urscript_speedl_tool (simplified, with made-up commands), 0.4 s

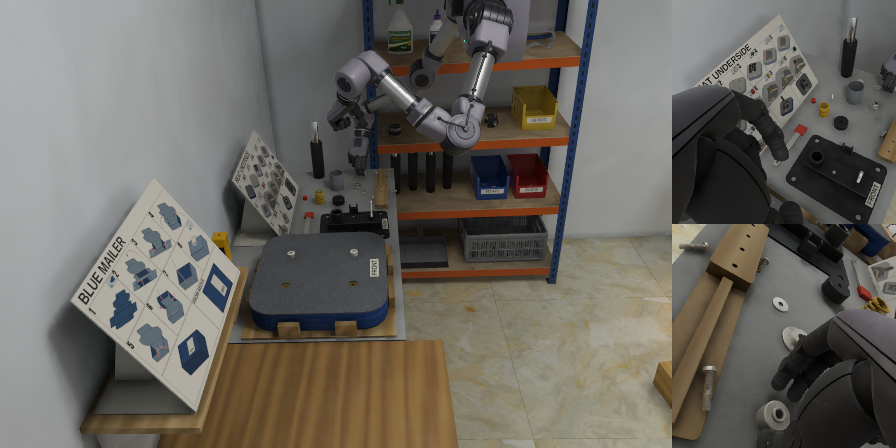R 31 1120 2233, 0 100 0, -31 0 -95, 33, tips 15 24 124, 23 72 125, 5 71 125, -11 40 66, -27 37 59. L 5 681 1634, 37 91 20, 77 -17 -61, 20, tips 16 -22 108, 23 -71 110, 5 -43 74, -11 -40 66, -27 -38 60. Base. Camera 1143, -4 52 85, 100 7 0

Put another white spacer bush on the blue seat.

right: speedl(in_tool([0.000, -0.001, 0.007, 0.01, 0.00, 0.00]), a=5)
right: rq_move(162)
right: set_thumb([0.000, -0.002, 0.001])
right: set_index([0.000, 0.000, 0.000])
right: set_middle([0.000, 0.000, 0.000])
right: set_ring([0.000, 0.000, 0.000])
right: set_little([0.000, 0.000, 0.000])
left: speedl(in_tool([0.000, 0.000, 0.000, 0.00, 0.00, 0.00]), a=5)
left: rq_move(203)
left: set_thumb([0.000, 0.000, 0.000])
left: set_index([0.000, 0.000, 0.000])
left: set_middle([0.000, 0.000, 0.000])
left: set_ring([0.000, 0.000, 0.000])
left: set_little([0.000, 0.000, 0.000])
set_base([0.000, 0.000, 0.000])
